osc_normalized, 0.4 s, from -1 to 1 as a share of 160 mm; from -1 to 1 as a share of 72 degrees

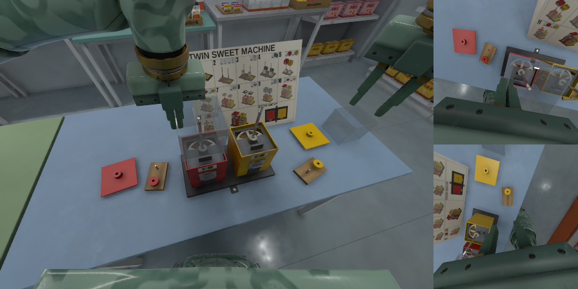R 414 -288 303, 0 0 -100, -71 -71 0, 34. L 411 86 256, 4 8 -100, 26 -96 -7, 3. Base. Head 0 54. Camera 176 0 498, 59 0 -81, 0 -100 0

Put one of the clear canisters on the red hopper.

[0.000, 0.000, 0.000, 0.000, 0.000, 0.000, 0.38, -0.001, 0.000, -0.118, 0.000, 0.000, 0.000, 1.00, 0.000, 0.000, 0.000, 0.000, 0.000]
